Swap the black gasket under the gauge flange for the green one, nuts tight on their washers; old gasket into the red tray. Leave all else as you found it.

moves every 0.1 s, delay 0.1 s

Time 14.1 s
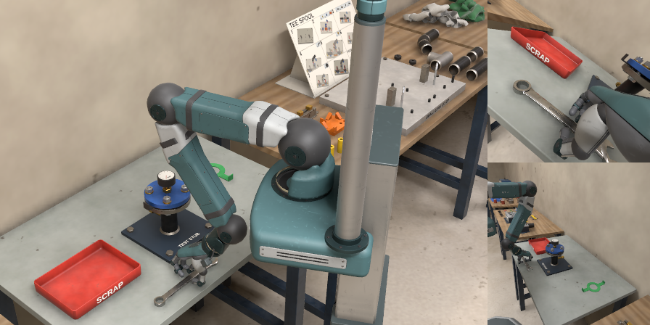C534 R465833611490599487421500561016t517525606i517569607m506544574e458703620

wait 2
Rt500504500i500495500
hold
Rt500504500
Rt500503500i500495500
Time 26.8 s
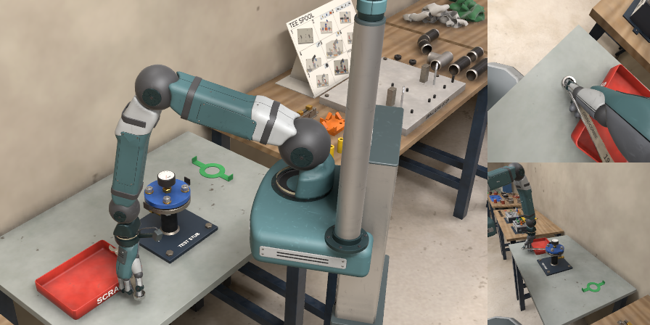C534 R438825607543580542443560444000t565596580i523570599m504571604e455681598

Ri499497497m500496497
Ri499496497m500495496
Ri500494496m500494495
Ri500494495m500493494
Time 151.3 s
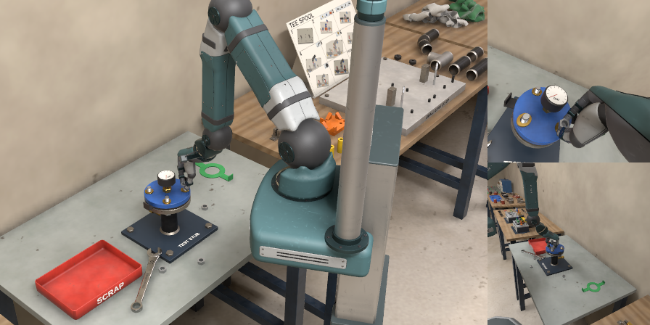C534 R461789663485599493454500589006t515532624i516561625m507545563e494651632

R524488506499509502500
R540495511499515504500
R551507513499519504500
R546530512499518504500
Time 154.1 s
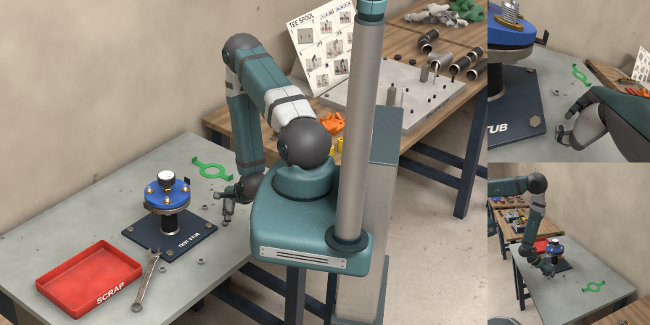C534 R489824671475597499491499600014t515526624i515568625m507543570e501689660

R500499500
Rm500500502
Rm500500502
Rt500495502i500506502m499500506
Rt500484502i500518502m499502520
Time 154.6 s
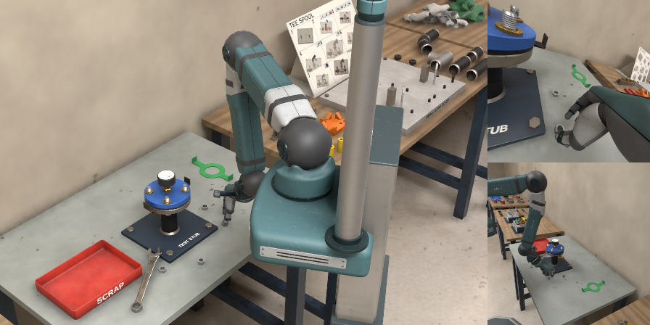C534 R489824671475597499491499600014t515526624i515568625m507542573e502688659

Rt500472501i503528501m497528545
Rt500469498i503527498m497553547
Rt500475497i502521496m497555532
Ri504511497m500542510
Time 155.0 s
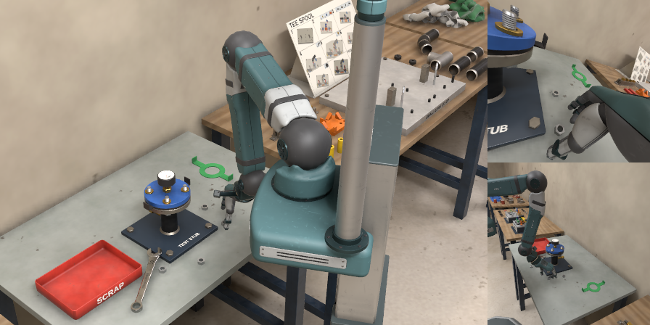C534 R489824671475597499491499600074t515497625i517598626m503575622e502688659

Rm501521500
hold
hold
R499489500t500505501i501495500m500494500
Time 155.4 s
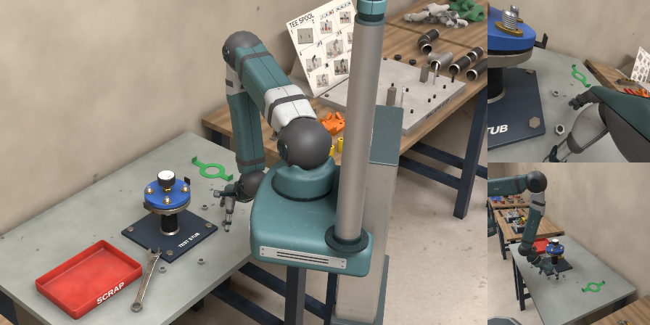C534 R489824671475597499491499600096t515488623i521604625m504606625e502688659

R498476500500499499500t500512501i500488500m500487500
R495458499500497499500t500516501i500488500
R491444497500495498500t500513500i500489500m500488500
R479437495501489496500t500503500i500498500m500498500
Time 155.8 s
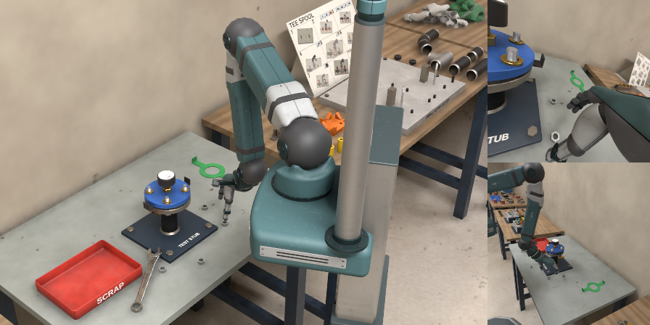C534 R488812671476597498489499599077t515501624i521592625m504594625e502678656

R465440492502482494500t500508500i500493500m500495500
R449451489503475492500t500504500i500499500m500499500
R438463486504470490500t500510500i500495500m500497500
R434471485504469490500t500499500i500501500m500498500
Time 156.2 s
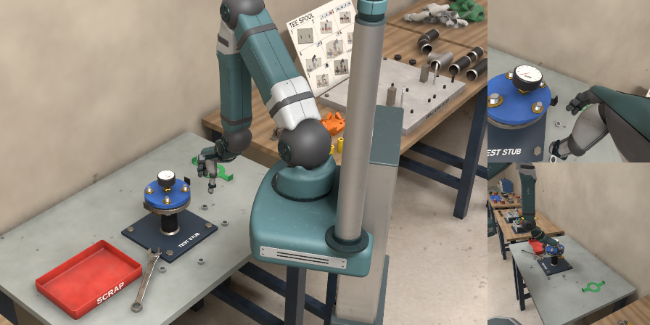C534 R473789667486599496462498592065t515508624i521587625m504590625e501652639

R437475486504471491500t500498500i501500500m500498500
R450479488504478493500i500501500
R466484491503485496500
R482491495501492498500
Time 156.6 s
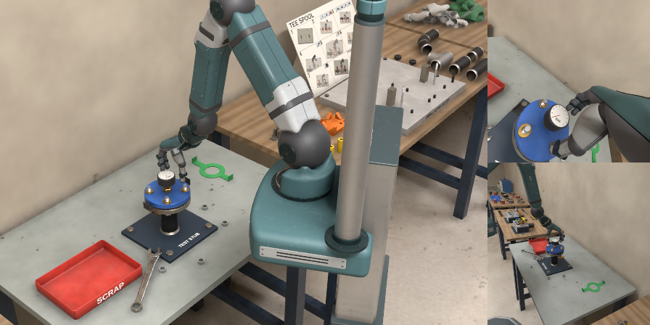C534 R452780663499600500431500573065t515507624i521587625m504588625e496644625

R493497497
hold
hold
hold
hold
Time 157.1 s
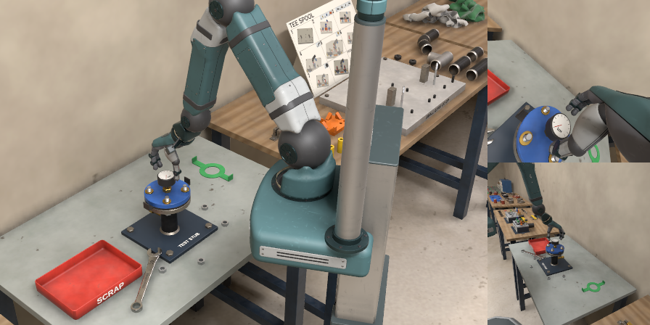C534 R449778662500600500428500570065t515507624i521587625m504588625e495643622

R499512500
R499523501
R499529501
R500526500
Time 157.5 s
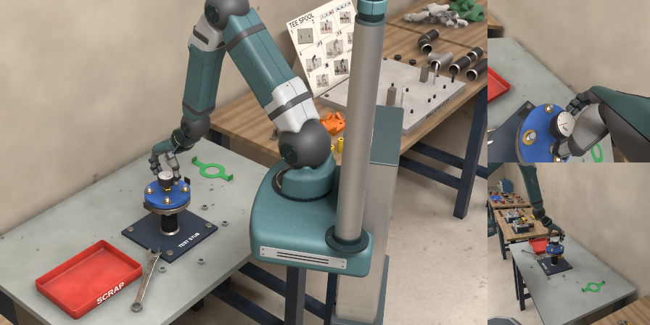C534 R449784662500600500428500570065t515507624i521587625m504588625e492646625

R501516500
hold
hold
hold
Rt500505500i500494500m500495500
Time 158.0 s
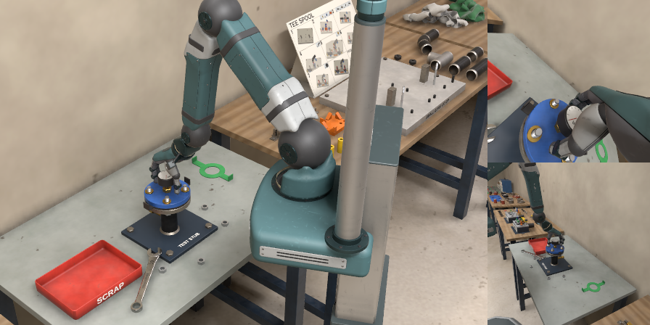C534 R449789662500600500428500570065t515507624i521587625m504588625e489652628

hold
Rt500505500m500495500
Rt500505500i500495500m500495500
Rt500504500i500495500m500495500
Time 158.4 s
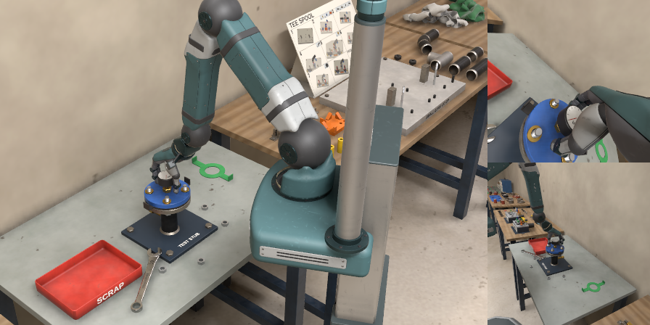C534 R449789662500600500428500570055t515511624i521581625m504583625e489652628

Rt500504500i500495500m500495500
Rt500504500i500495500m500495500
Rt500504500i500495500m500495500
Rt500504500i500495500m500495500
